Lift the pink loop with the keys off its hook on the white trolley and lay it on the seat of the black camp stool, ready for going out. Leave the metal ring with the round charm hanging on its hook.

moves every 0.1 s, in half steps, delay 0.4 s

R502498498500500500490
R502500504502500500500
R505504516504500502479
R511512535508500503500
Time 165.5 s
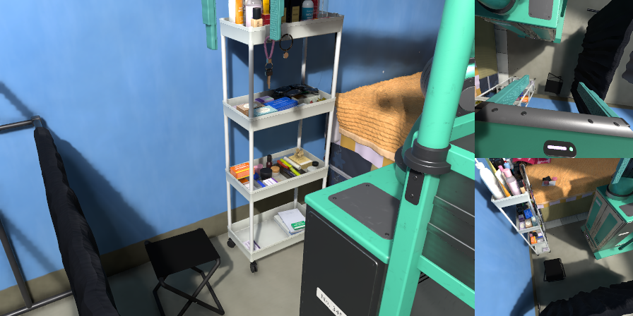C529 R503543447500600500413500451128e599442416

R516518557513500507470
R520524579517500509500
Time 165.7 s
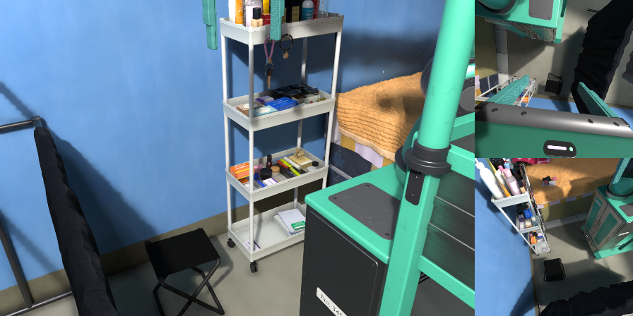C529 R503543446500600500413500451128e599442416

R525528592519500511490
R528532602521500512500
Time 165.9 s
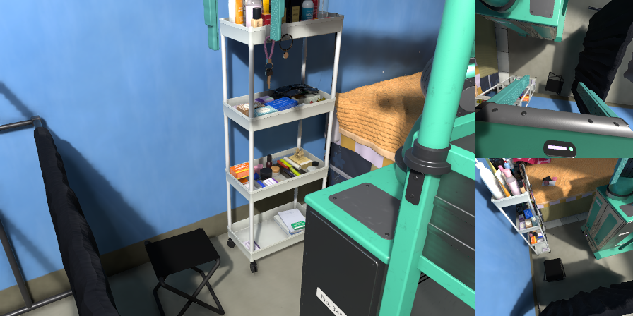C529 R504544449499600502413500451111e599442416

R528532606523500512489
R528532610525500512500
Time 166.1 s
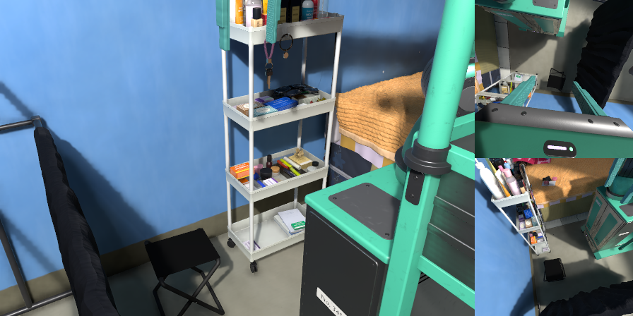C529 R505547456496600506413500451096e600442416

R528530608525502512490
R528530606525502514500
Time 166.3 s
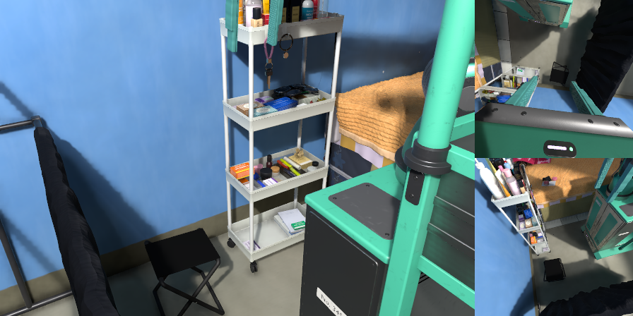C529 R508550466493599513413500451086e602442416

R528532610525500514489
R528530606523500512500
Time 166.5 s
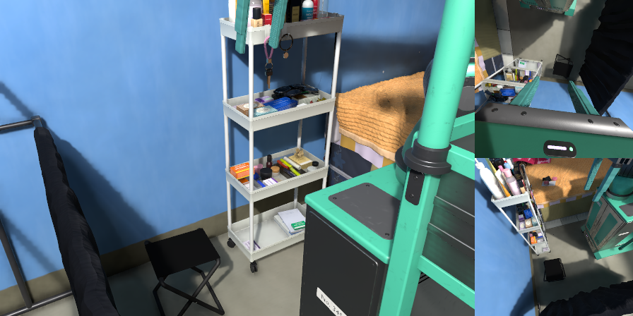C529 R510554478488597520413500450075e603442415

R528530608523500512490
R528530606523500512500
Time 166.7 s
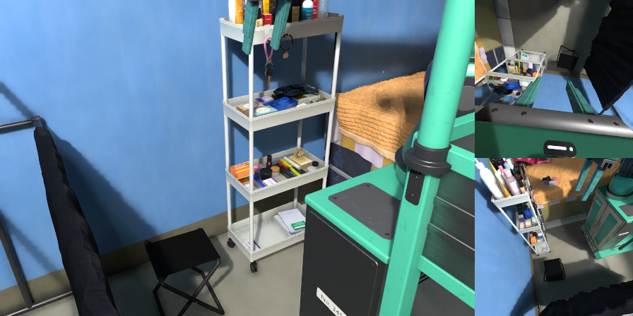C529 R513557489484595528413500451065e602442416

R528530608523500512500
R526530608523502514500
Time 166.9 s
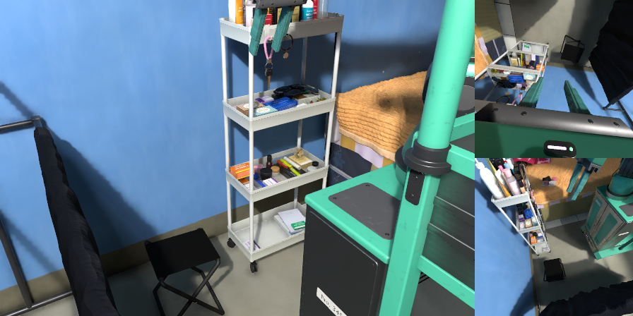C529 R516560500480591536413500451054e601442417

R528530608525502514500
R525528598523500512500
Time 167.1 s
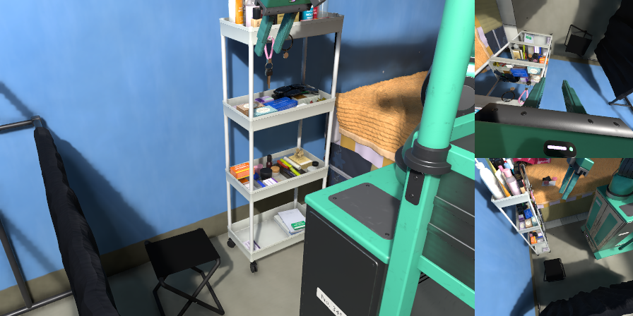C529 R519564511476587543413500451044e598442419

R522522585519500511500
R517516565515500509500
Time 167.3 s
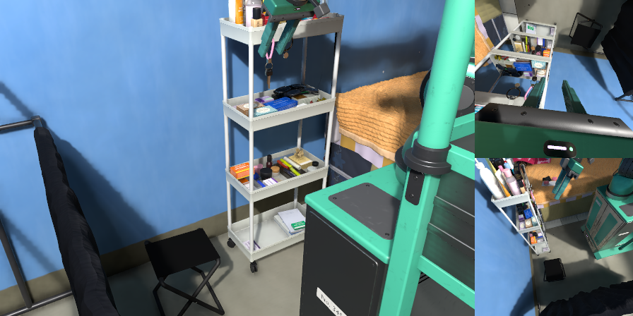C529 R521567523472583549413500451044e594442422

R513510543510500505500
R505502520506500504500
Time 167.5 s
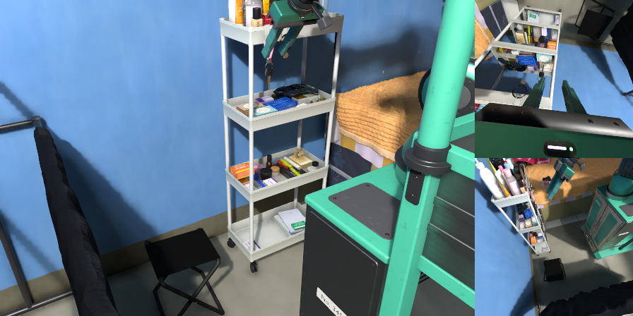C529 R524571534469577556413500451044e589443427

hold
hold
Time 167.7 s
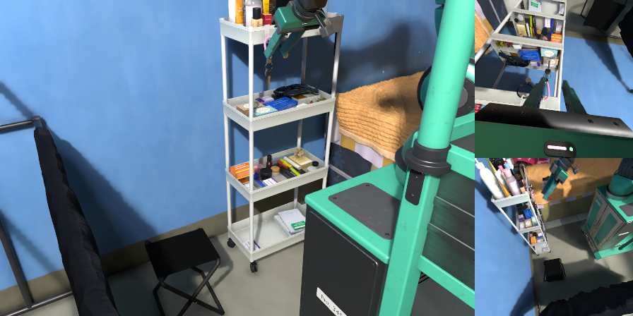C529 R526573543467572560413500451044e584444433

hold
hold
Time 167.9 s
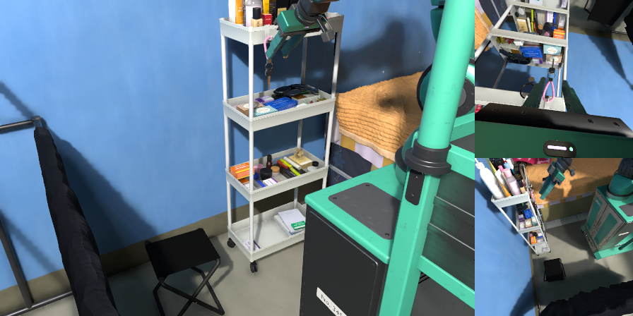C529 R528574546465570562413500451044e581446437

hold
R500494496
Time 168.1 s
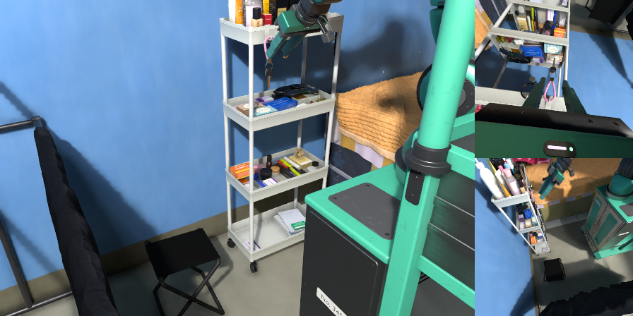C529 R528574547465569563413500451044e581446438

hold
hold
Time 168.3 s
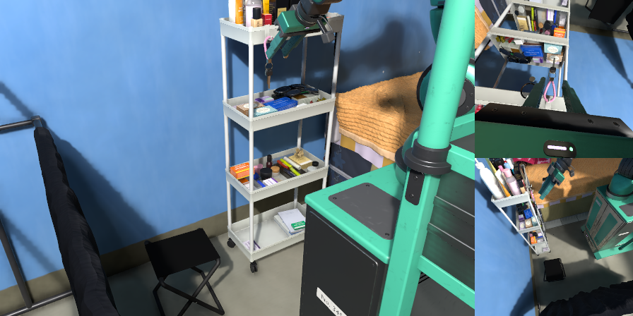C529 R528574547465569563413500451044e581446438

hold
R498502504
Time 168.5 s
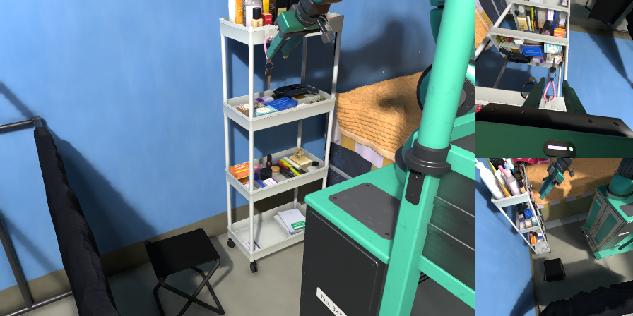C529 R527574547465569563413500451044e581446438

R497508510
R493516519502500502500
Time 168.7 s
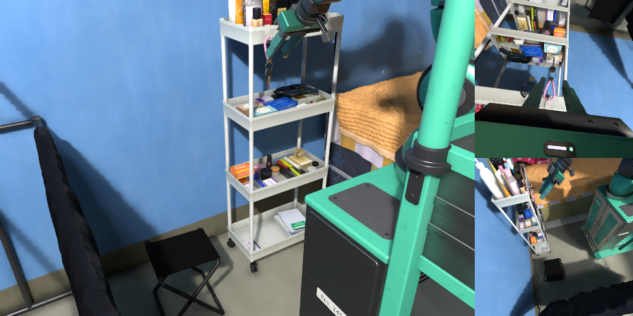C529 R527574547465569563413500451044e581446438

R492520525
R490526529502500502500e436530559
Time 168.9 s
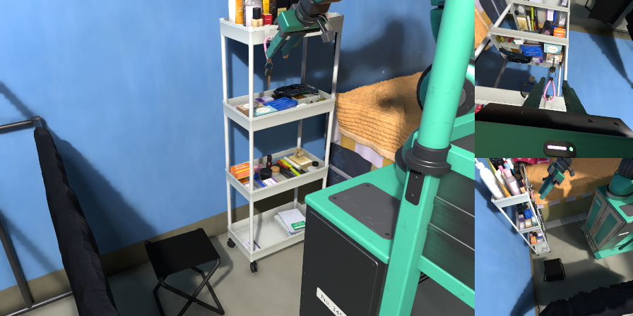C529 R527574547465569563413500451044e581446438

R492524527
R492520523504500502500
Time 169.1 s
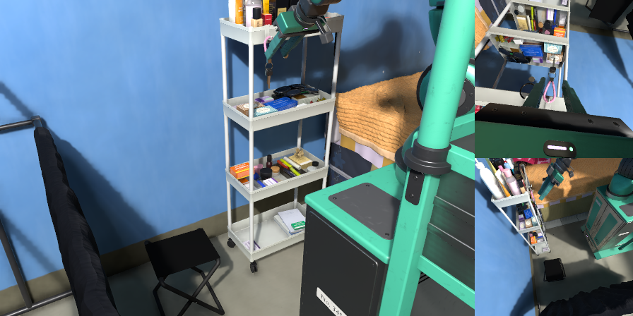C529 R527575548465569563413500451044e580446439

R495514520
R495510512
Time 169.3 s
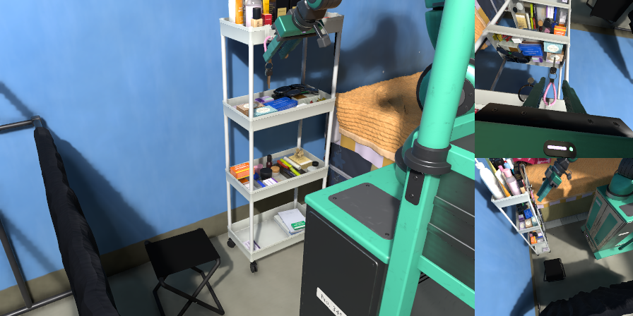C529 R526578551464569564413500451044e577447442

R497506508
R498502504
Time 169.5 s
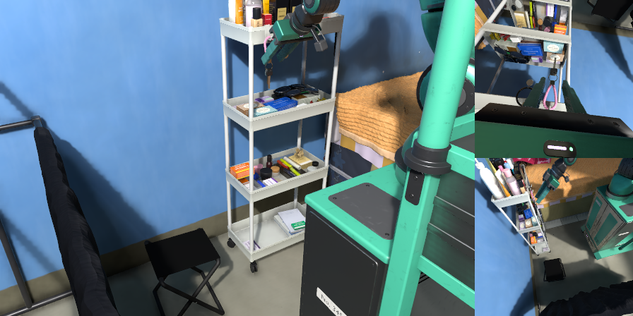C529 R525581554464568564413500451044e572449446

hold
hold
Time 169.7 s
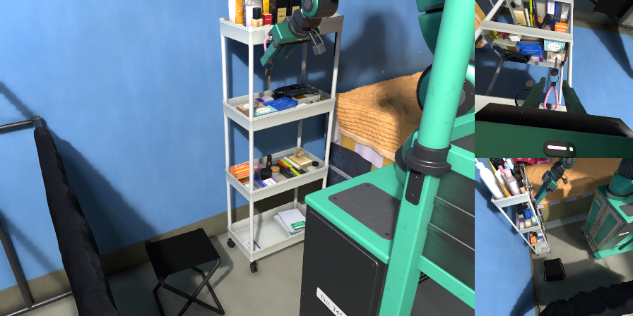C529 R524582556464567565413500451044e570451449

R502498498500500500460
R502498498500500500460
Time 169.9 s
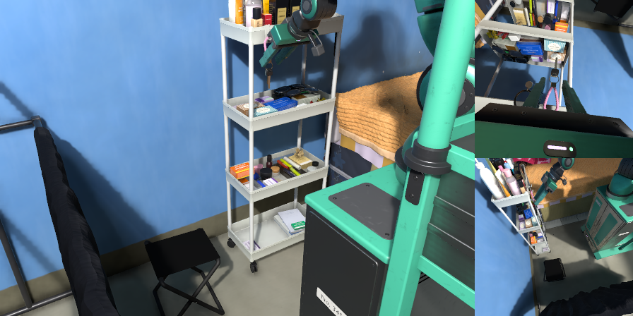C529 R523583557464567565413500451044e569452450

R500498498500500500460
R500496498
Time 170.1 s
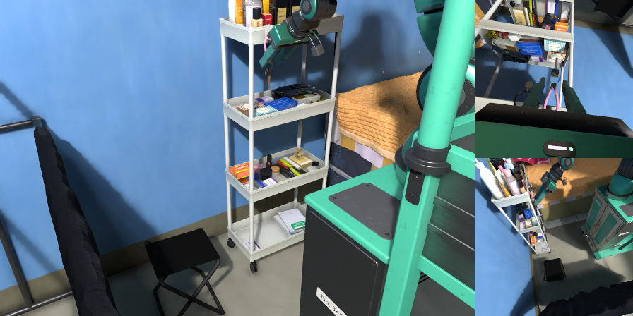C529 R523583557464567565413500451044e568452450

R500496498502500500473
hold
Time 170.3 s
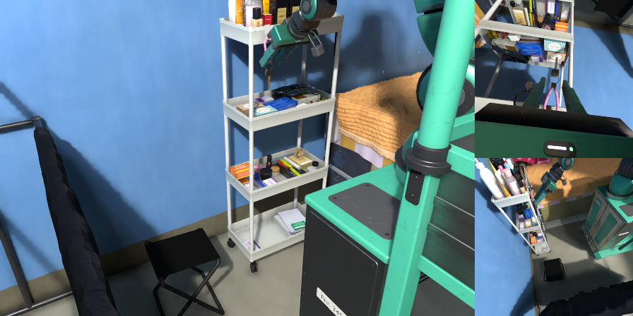C529 R524583557464567565413500451044e568452450

hold
hold
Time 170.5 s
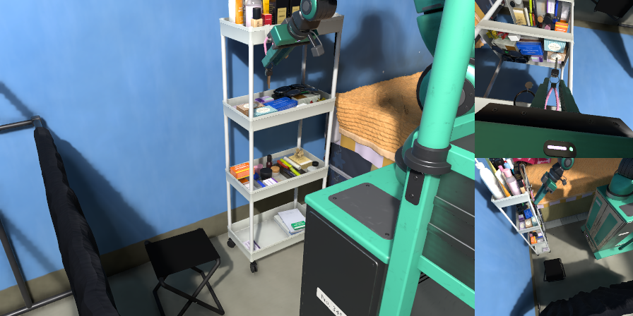C529 R523583557464567565413500451014e568452451

hold
hold
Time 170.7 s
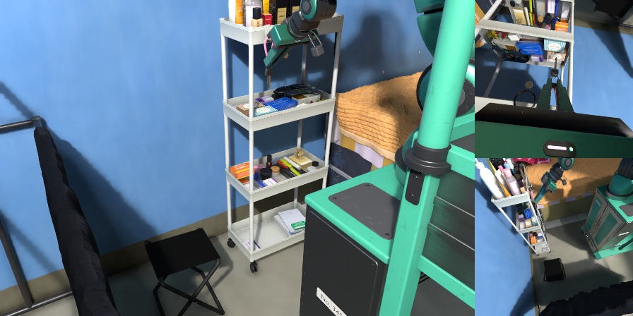C529 R523583557464567565413500451012e568452450

hold
hold
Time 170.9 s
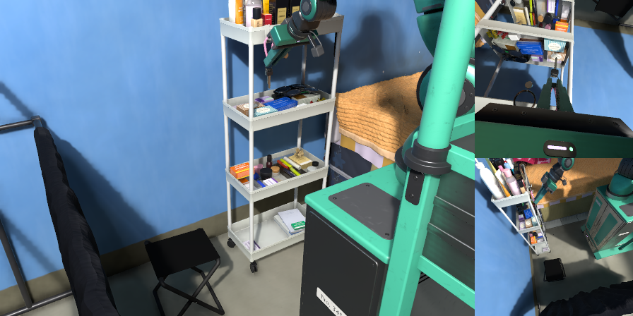C529 R523583557464567565413500451012e568452450

hold
R502496500
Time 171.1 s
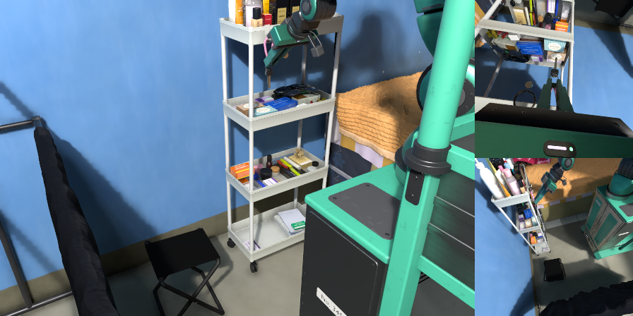C529 R523583557464567565413500451012e568452450

hold
hold
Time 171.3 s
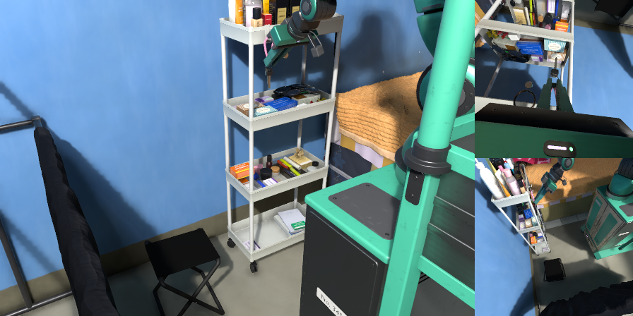C529 R523583557464567565413500451012e568452450

R502498498
hold
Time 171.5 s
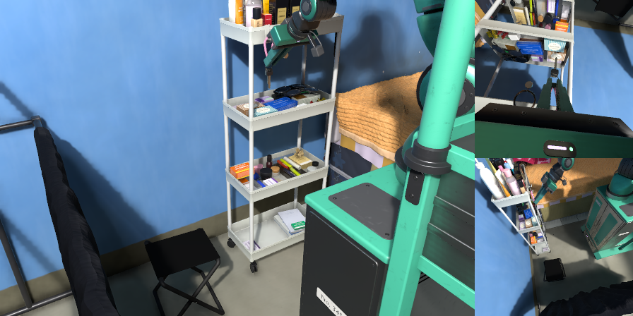C529 R523583557464567565413500451012e568452450

R502496498
R502490498
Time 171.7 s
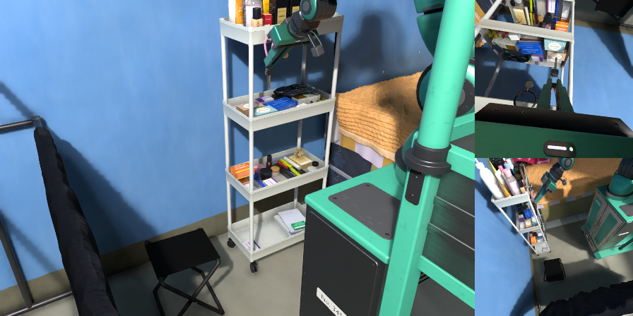C529 R523583558464567565413500451012e568452450

R502482498
R502476498
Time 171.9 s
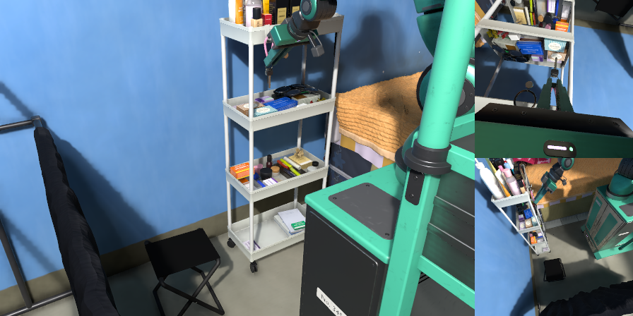C529 R524583558464567565413500451012e568452450

R502474496
R505478488498500500500
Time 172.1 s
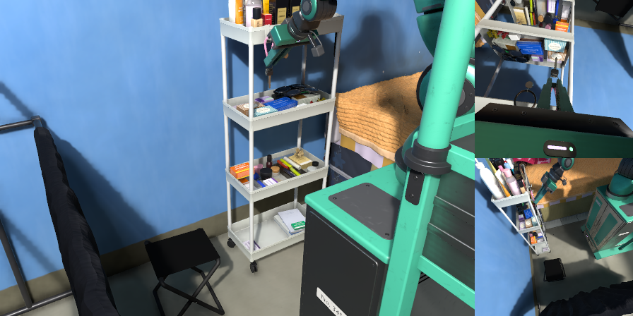C529 R524583557464567565413500451012e568452450

R510482479
R518484469498500498500
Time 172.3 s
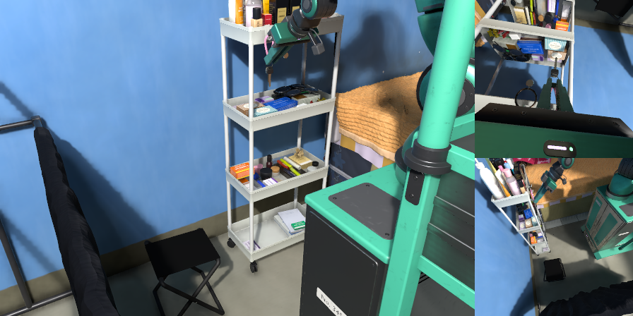C529 R524581557464567565413500451012e569451450

R519484462498500498500
R519488462496500498500
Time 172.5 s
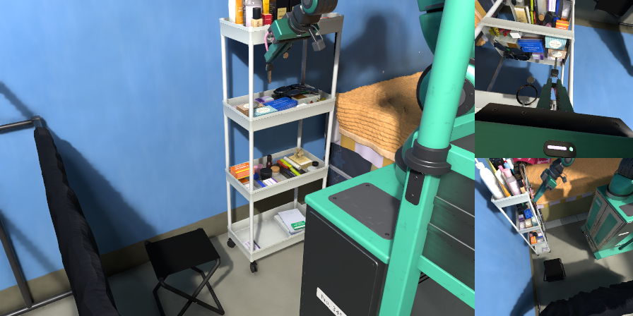C529 R524579557464567565413500451012e571450448

R516490471
R511492481498500498500
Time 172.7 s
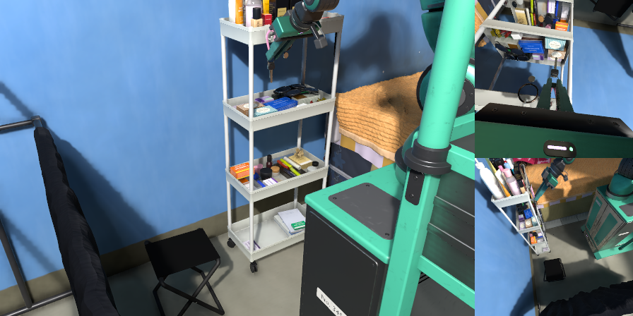C529 R525578555464567565413500451012e573449446

hold
hold
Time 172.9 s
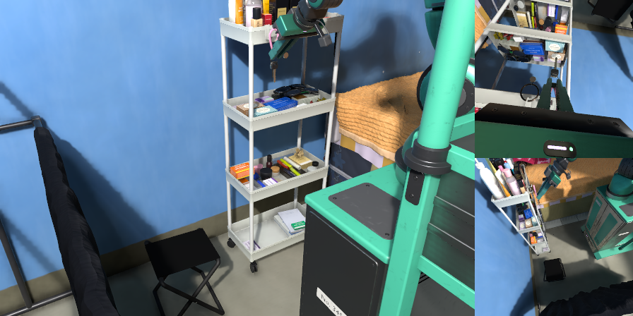C529 R527576551464568564413500451012e576448443

R502498494498504500500
R501500486496508498500
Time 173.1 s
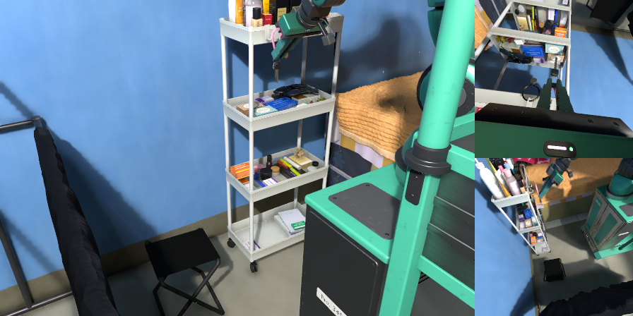C529 R529576548465569563413500451012e579447440

R496504474492516495500
R493510464487522493500
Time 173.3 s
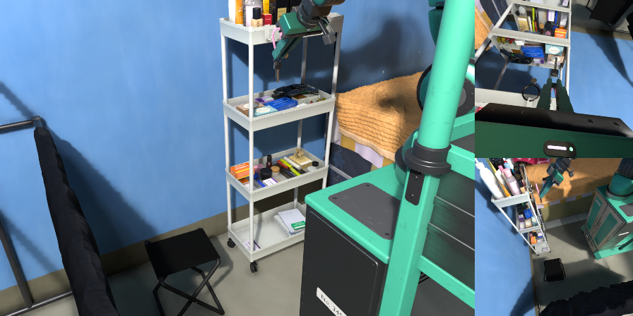C529 R529576548465570563413500451012e579446439

R489516455483528493500
R486524451481532493500
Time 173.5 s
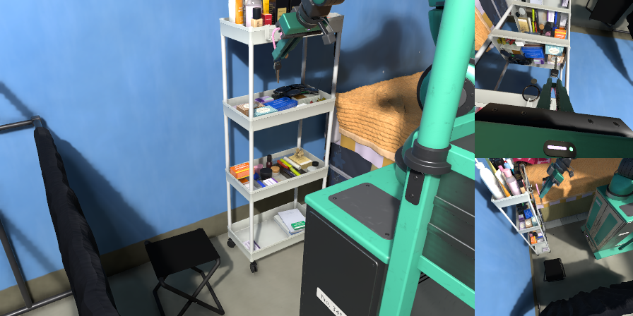C529 R529576547466570563412500453012e579446439

R480532449479534494500
R476540452477534494500
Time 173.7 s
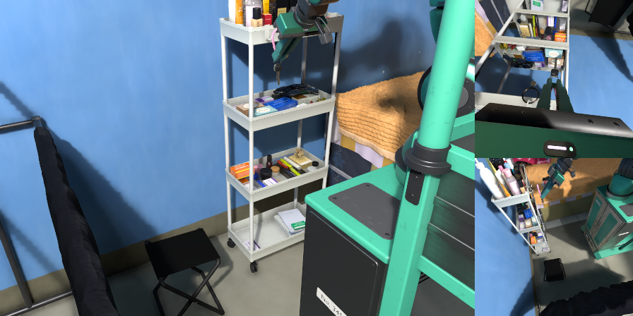C529 R528577545471573562409500458012e579446438

R471546454478534496500
R467552456478534498500
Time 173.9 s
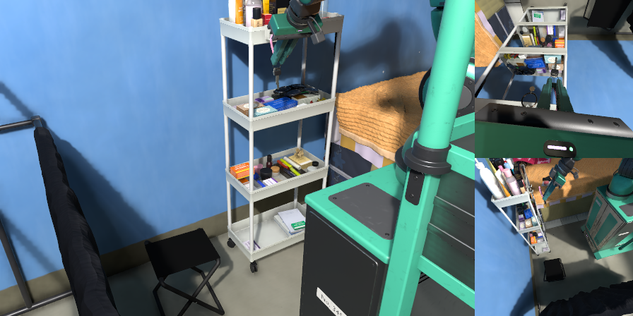C529 R527579540479577560405499468012e578446436

R463558459478534500500
R461562461478534500500
